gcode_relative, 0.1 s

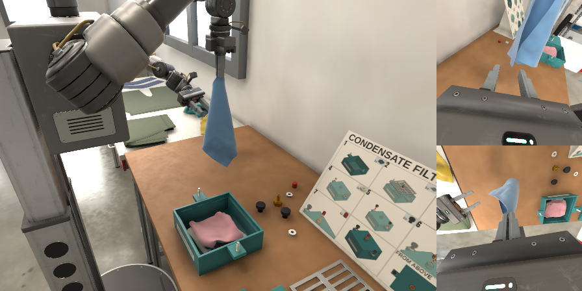R 474 44 1212, 0 0 -100, 16 -99 0, 2. L 474 195 1023, 30 -87 -40, -95 -33 0, 40. Base. Camera 81 -813 1454, 36 80 -48, 91 -41 0

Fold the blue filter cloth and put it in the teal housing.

T1 G91 G1 X0.0 Y0.0 Z0.0 A0.0 B0.0 C0.0 S6.3
